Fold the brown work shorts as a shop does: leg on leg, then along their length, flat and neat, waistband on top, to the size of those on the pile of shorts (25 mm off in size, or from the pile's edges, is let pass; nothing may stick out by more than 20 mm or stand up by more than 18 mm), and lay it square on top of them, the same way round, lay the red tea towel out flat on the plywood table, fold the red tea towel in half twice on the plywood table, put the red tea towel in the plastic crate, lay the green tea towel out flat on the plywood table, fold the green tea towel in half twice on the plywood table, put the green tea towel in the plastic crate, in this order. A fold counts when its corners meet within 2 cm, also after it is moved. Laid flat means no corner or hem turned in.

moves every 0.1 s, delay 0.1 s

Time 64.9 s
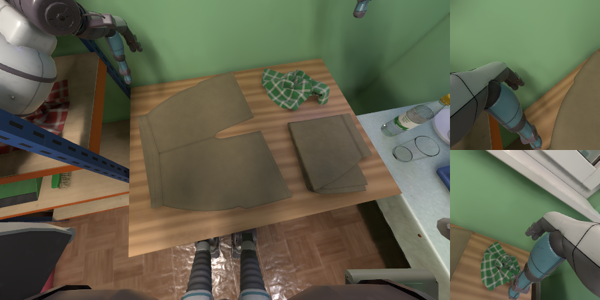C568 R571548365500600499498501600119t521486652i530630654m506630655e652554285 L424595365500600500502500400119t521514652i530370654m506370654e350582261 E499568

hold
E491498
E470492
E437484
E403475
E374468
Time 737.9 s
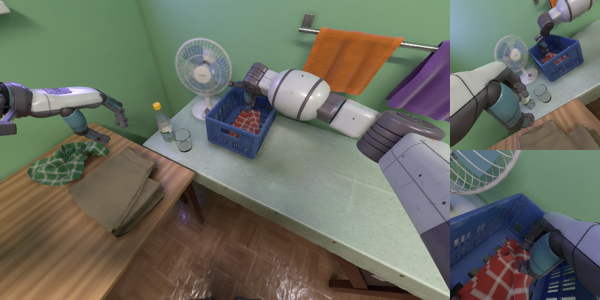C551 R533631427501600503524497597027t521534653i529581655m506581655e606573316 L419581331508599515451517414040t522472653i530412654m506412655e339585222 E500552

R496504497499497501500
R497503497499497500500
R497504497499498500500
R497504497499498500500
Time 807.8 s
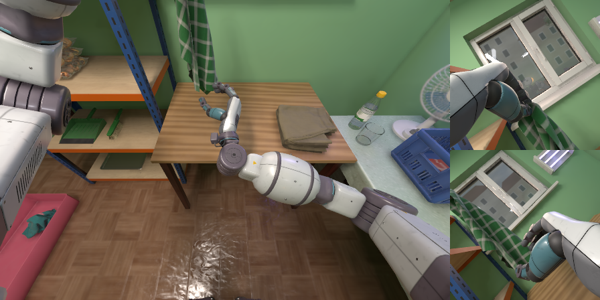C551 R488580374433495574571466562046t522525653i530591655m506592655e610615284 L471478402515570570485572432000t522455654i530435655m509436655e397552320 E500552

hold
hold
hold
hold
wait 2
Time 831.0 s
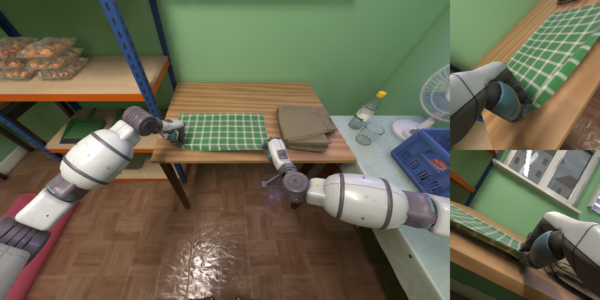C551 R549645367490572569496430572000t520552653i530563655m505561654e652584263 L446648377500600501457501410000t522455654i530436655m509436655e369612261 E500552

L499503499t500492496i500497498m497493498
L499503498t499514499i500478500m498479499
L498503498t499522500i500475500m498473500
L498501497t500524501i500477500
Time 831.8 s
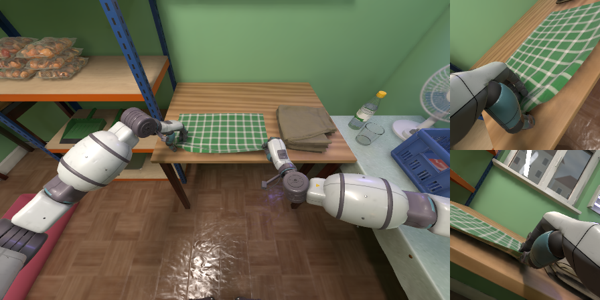C551 R549645367490572569496430572000t520552653i530563655m505561654e653584262 L445648375500600500457500410050t521477653i530406654m506408654e368611260 E500552

L498500496m500501500
L498500496i500502500
L499501497
L499501498
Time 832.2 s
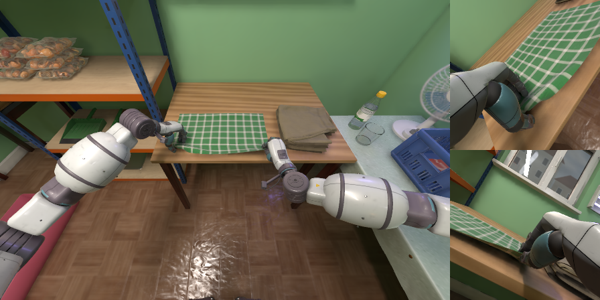C551 R549645367490572569496430572000t520552653i530563655m505561654e653584262 L444648374500600500457500410047t522475653i530409654m506408654e367611258 E500552

L499502497
L498502497
L498503497
hold
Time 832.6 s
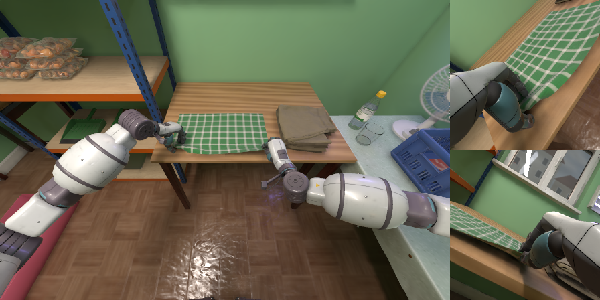C551 R549645367490572569496430572000t520552653i530563655m505561654e652584263 L443648373500600500457501410045t522474653i530409654m506408654e366611258 E500552

hold
Lt500502501
Lt499503501
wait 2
L500503500499500501500t499507500i500498500m500498500
L501503501498500502500t499511500i500494500m500495500
L501502502497500502500t500515500i500489500m500492500
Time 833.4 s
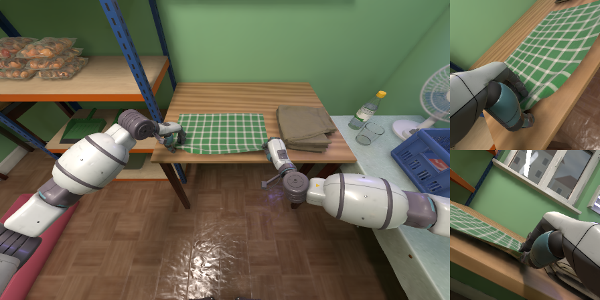C551 R549645367490572569496430572000t520552653i530563655m505561654e652584263 L443648373500600500457500410046t521475653i530409654m506408654e366611258 E500552

L501502503497500501500i500484500m500489500
L502503504t501508500i500480500m500485500
L502503504t500508500i500479499m500483499
L502503503t500507500i500482499m500484499
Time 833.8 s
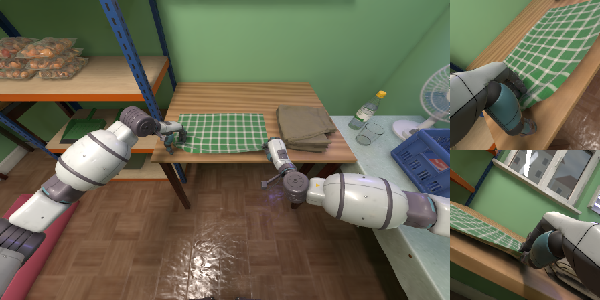C551 R549645367490572569496430572000t520552653i530563655m505561654e652584263 L444648374499600497457497410073t521489653i530395654m506396654e367611260 E500552

L502503504i500488499m500488500
L502502504i500497500
L502502504i500507501
L502502504i500510501m500497501
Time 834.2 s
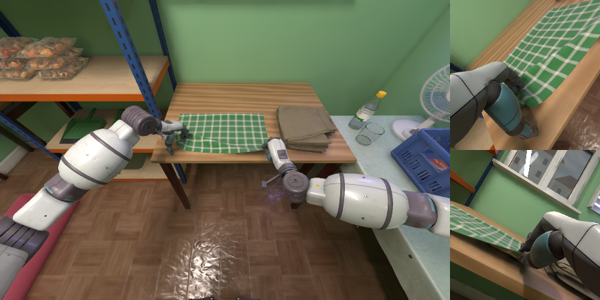C551 R549645367490572569496430572000t520552653i530563655m505561654e653584263 L444648375499600497457497410096t521496653i530377653m506383653e368611261 E500552

L502503504i500508501m500498501
L502503504m500499501
L502503504i500502500m500500501
L502503504m500500501
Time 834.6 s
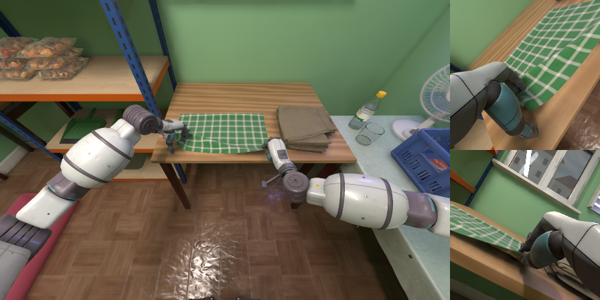C551 R549645367490572569496430572000t520552653i530563655m505561654e652584263 L445648376498600497457497410091t521496653i530387655m506384654e369611263 E500552

hold
L501503502m500498501
hold
Lm500498500
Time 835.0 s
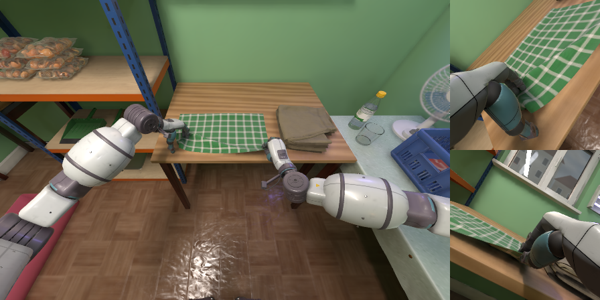C551 R549645367490572569496430572000t520552653i530563655m505561654e652584263 L445648377498600497457497410088t521496653i530388654m506387655e370611264 E500552

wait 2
Lm499497501
hold
L498503499
L495503497
L492503495
L491503493
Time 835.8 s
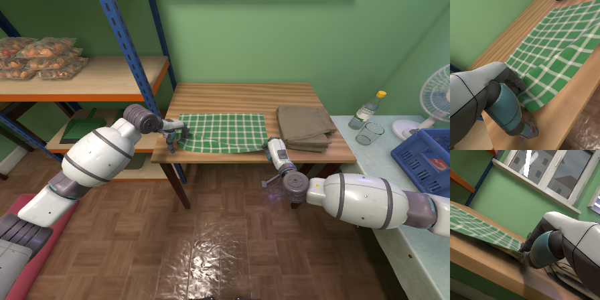C551 R549645367490572569496430572000t520552653i530563655m505561654e652584263 L445648377499600497457497410089t521496653i530388654m506386655e369611263 E500552

L491503491m499502500
L492503489
L494502488m500505500
L495502488m500505500
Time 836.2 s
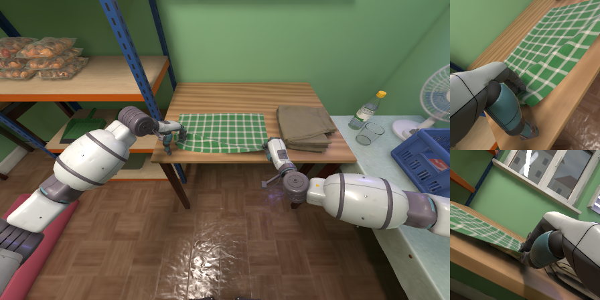C551 R549645367490572569496430572000t520552653i530563655m505561654e652584263 L442648374499600498457497410090t521496653i530388654m505383655e366610259 E500552

L496502489m500505500
L498502490m500505500
L499502491
L499502493m501503500
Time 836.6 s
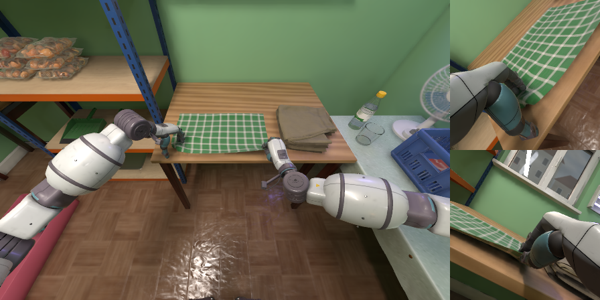C551 R549645367490572569496430572000t520552653i530563655m505561654e653584262 L440648369499600497457497410088t521496653i530388654m505387654e364609256 E500552

hold
L500502498
hold
hold
hold
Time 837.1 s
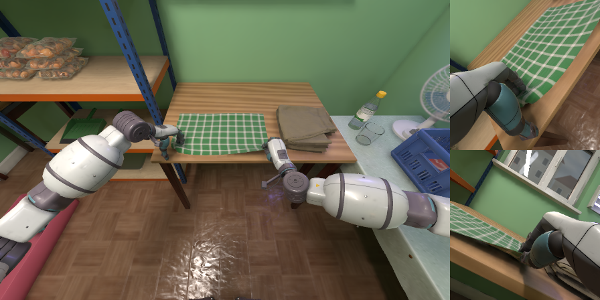C551 R549645367490572569496430572000t520552653i530563655m505561654e652584262 L440648368499600497457497410088t521496653i530388654m506388654e363609254 E500552

R500500498 L500503498
R500500495 L500503495m500501501
R500500492 L500503491499500501500
R500500490 L499503489
R501500489 L499504487m501502500
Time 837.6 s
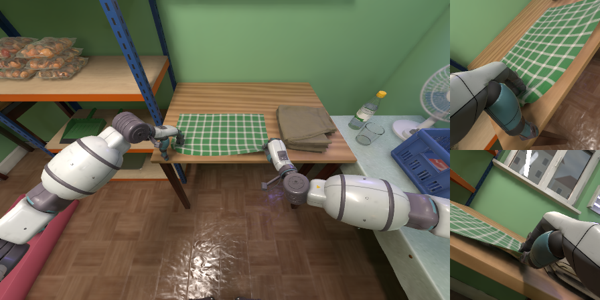C551 R549645365490572569496430572000t520552653i530563655m505561654e653584262 L440648366498600498457497410089t521496653i530388654m505387655e362609253 E500552

R501501488 L500504486
R501501487 L500504485m501503500
R500500486e503497496 L500503485
R500499486 L500503485
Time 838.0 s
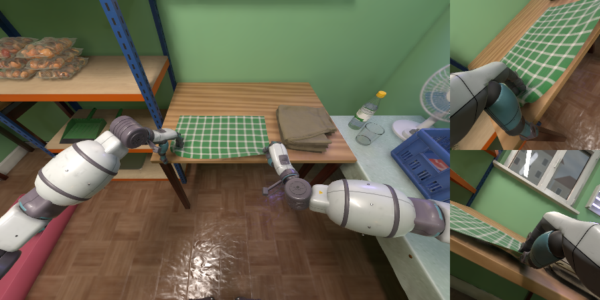C551 R549645360490572569496430572000t520552653i530563655m505561654e654584259 L440648361498600498457497410089t521496653i530388654m506387654e360608250 E500552

R501500487 L500503485m500504500
R501503487 L500503486
R500503488 L499503486
R500505488 L499503487m500503501
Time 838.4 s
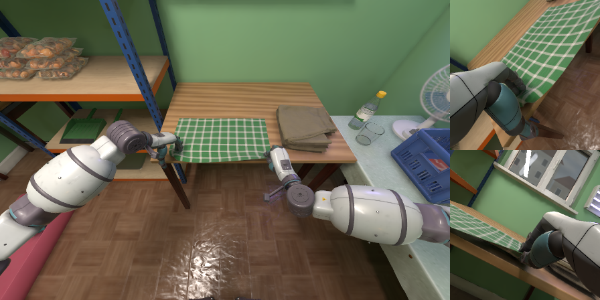C551 R549645354490572569496430572000t520552653i530563655m505561654e656583257 L440648356498600498457497410088t521496653i530387654m506388654e358607246 E500552

R501506489 L499503488
R501505491 L500503489i500501501m500502501
R500504493 L500504491i500501500
R500503495 L500504494
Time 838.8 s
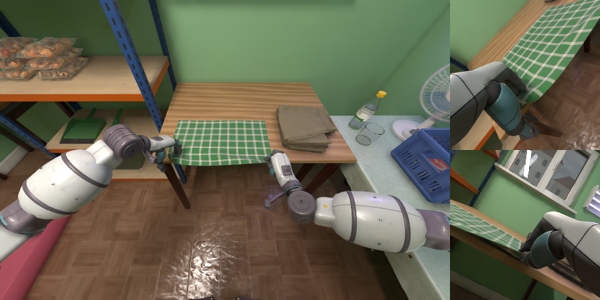C551 R550647350490572569496430572000t520552653i530563655m505561654e656584254 L440648351498600498457497410089t521496653i530388655m506387655e356606242 E500552

R500503496 L500504495
hold
Li500499500m501504500
hold
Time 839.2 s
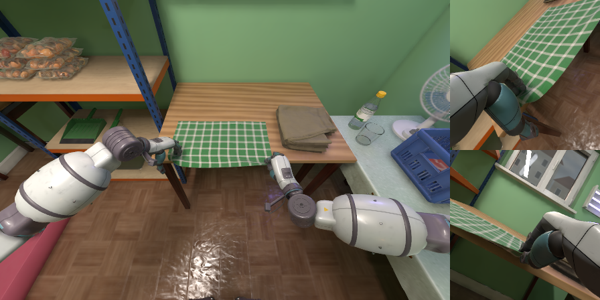C551 R550648348490572569496430572000t520552653i530563655m505561654e656584254 L440648349498600498457498410088t521496653i530388654m506386655e355606241 E500552

Lm501505500
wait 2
Lm500504500
R500500499 L500504497
R500501497 L500504494
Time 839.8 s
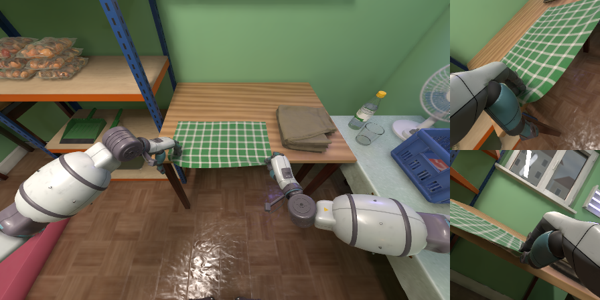C551 R550648348490572569496430572000t520552653i530563655m505561654e656584254 L440648349498600498457497410088t521496653i529388654m506388654e355606241 E500552

R500502495 L499503492
R500502494e500499501 L499503491
R500501495 L500503492
R500501496 L500503493i501501501
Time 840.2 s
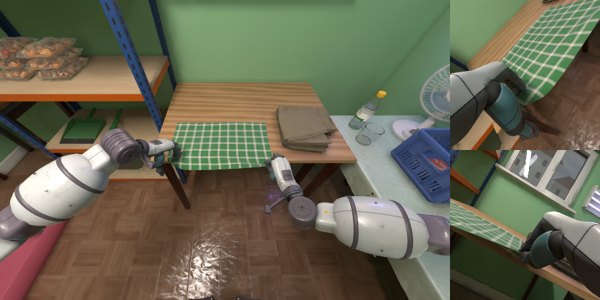C551 R550648346490572569496430572000t520552653i530563655m505561654e657584253 L440648347498600498457497410088t521496653i529387654m506388654e354605239 E500552

Li501502501
hold
R500500500 Li501503500m499502500
L500504499m499501500
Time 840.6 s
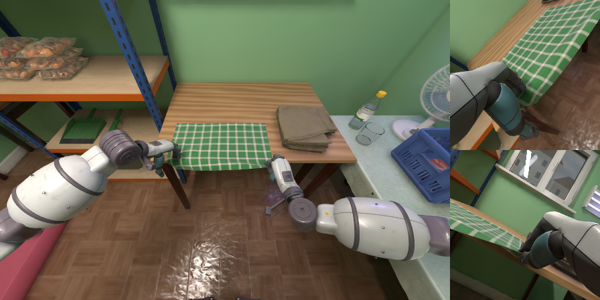C551 R550648345490572569496430572000t520552653i530563655m505561654e657584253 L440648345498600498457497410088t521496653i530386655m506390654e353604238 E500552

Li501503500m499500500
hold
hold
Lm500499501
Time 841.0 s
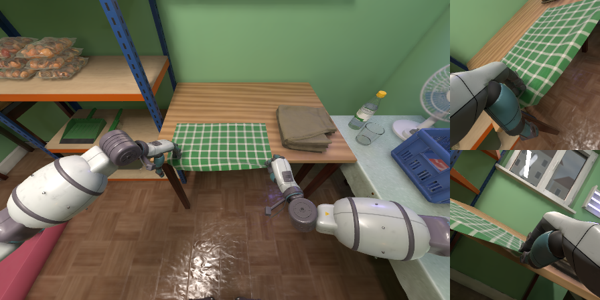C551 R550648345490572569496430572000t520552653i530563655m505561654e657584253 L440648345498600498457497410087t521496653i530387655m506390654e353604238 E500552

Li500503500
Lm500498500
Lm500498500
hold
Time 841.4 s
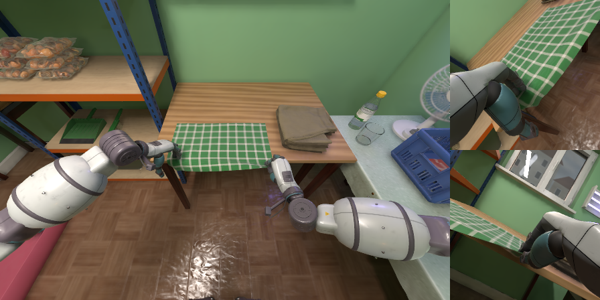C551 R550648345490572569496430572000t520552653i530563655m505561654e657584253 L440648345498600498457497410087t521496653i530389654m506389654e353604238 E500552

Lm500498501
hold
Li500501501m500497501
hold
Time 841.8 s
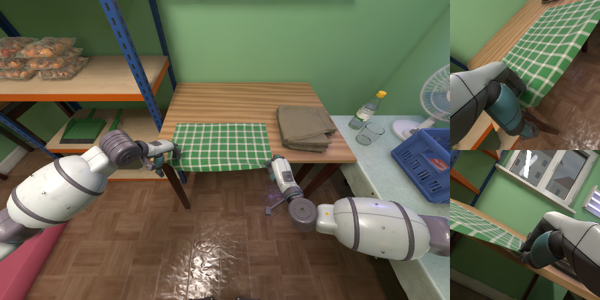C551 R550648345490572569496430572000t520552653i530563655m505561654e657584253 L440648345498600498457497410087t521496653i530389655m506389655e353604238 E500552

Lm500497500
Li499500500m500497500
hold
hold
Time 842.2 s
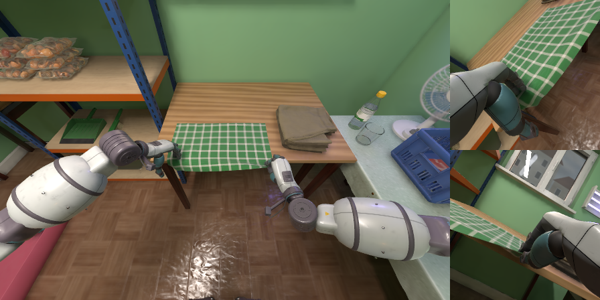C551 R550648345490572569496430572000t520552653i530563655m505561654e657584253 L440648345498600498457497410088t521496653i530389655m506387655e353604238 E500552

Li500499499
L500503499499500500500t500499500m500501500
L499499497502499499500t500496500i500503500m500505500
L498493494505499498500i500506500
L498489491510499496500t500496500i500506500m500505500
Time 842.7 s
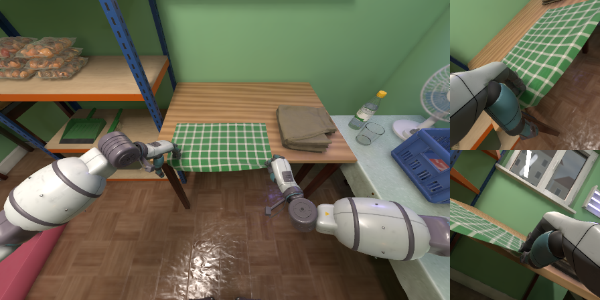C551 R550648345490572569496430572000t520552653i530563655m505561654e657584253 L440647344500600500458500409084t521494653i530390655m506390655e353604237 E500552

L498489489514499495500t500496500i500505500m500505500
L498495488516499494500t500496500m500505500
L497500488516499494500t500496500
L498504489516499493500t500493500i500506500m500502500
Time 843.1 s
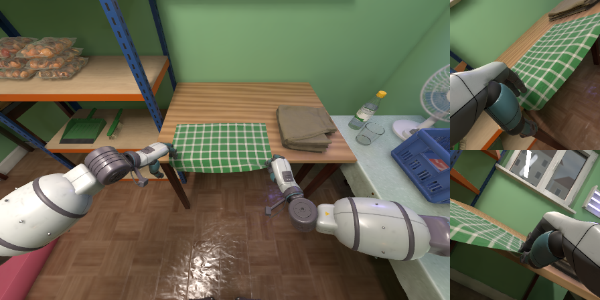C551 R550648345490572569496430572000t520552653i530563655m505561654e657584253 L439644341506598519460520411073t521490653i530396655m506396655e348601225 E500552

L498506489516499493500t500499500i500501500
L498506490516499494500
L498507490516499494500t500502500
L498508492516499494500
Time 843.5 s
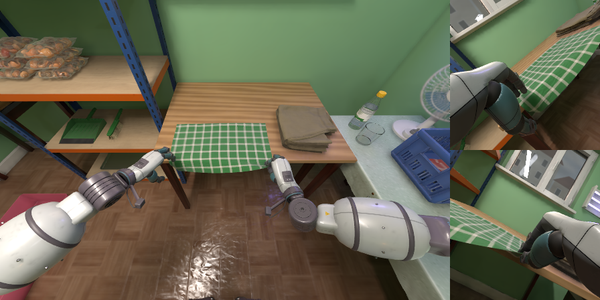C551 R550648345490572569496430572000t520552653i530563655m505561654e657584253 L439645338514591540464542417070t521487653i530398655m506397655e350604206 E500552

L499509494516499494500
L499509496516498494500
L499510497516498493500
L499511498516498493500
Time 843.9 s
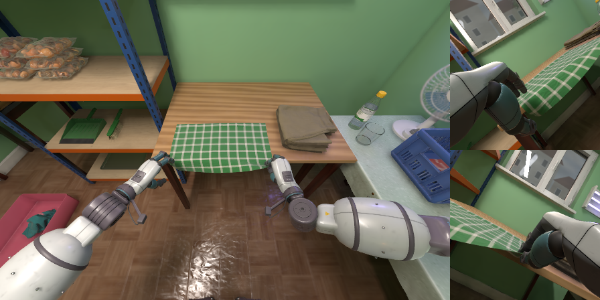C551 R550648345490572569496430572000t520552653i530563655m505561654e657584253 L438648336521578559470562428070t521488653i530397655m506397655e361614188 E500552

L499512499516498494500
L499513501516498494500
L500514501516499494500
L500515502516499494500
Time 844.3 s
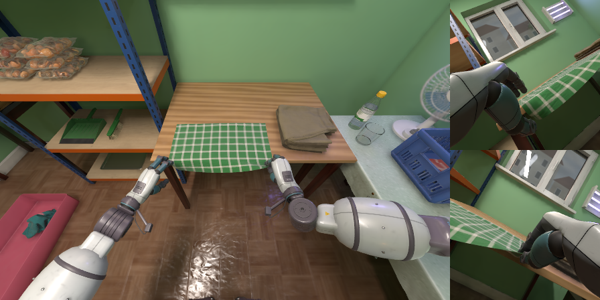C551 R550648345490572569496430572000t520552653i530563655m505561654e657584253 L438651337525561575478579443070t521488653i530397655m506397655e378626176 E500552

L500516503516498494500
L500515505514498494500
L500514505513499495500
L500511505510499496500
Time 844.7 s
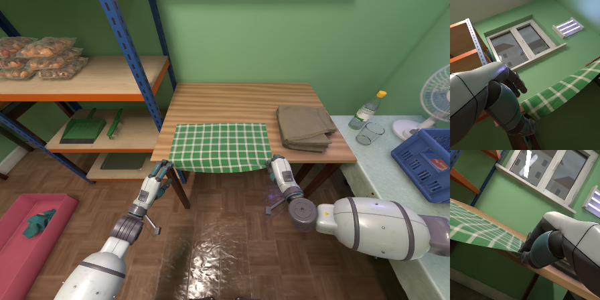C551 R550648345490572569496430572000t520552653i530563655m505561654e657584253 L438656338528541587485591461070t521488653i530397655m506397655e395636174 E500552

L501509503507499497500
L501504502
L500501501501500499500
hold
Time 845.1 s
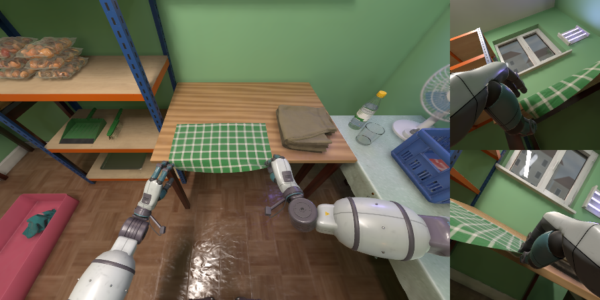C551 R550648345490572569496430572000t520552653i530563655m505561654e657584253 L438659340528532590489595469070t521488653i530397655m506397655e402640176 E500552

hold
L502500503t500501500i500498500m500498500
L504500506t500505500i500494500m500495500
L505500510t500507500i500493500m500493500
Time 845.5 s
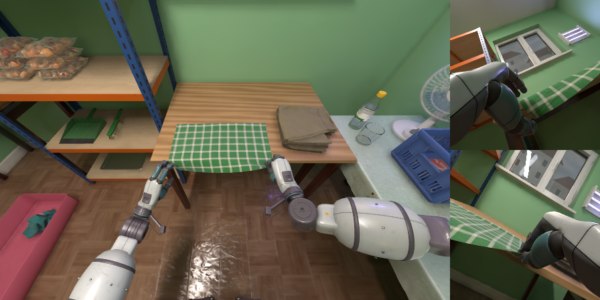C551 R550648345490572569496430572000t520552653i530563655m505561654e657584253 L439659341529532590489595469072t521488653i530396655m506396655e402640177 E500552

L505501512501500500500
L505500513
L505500513t500501500
L504500513
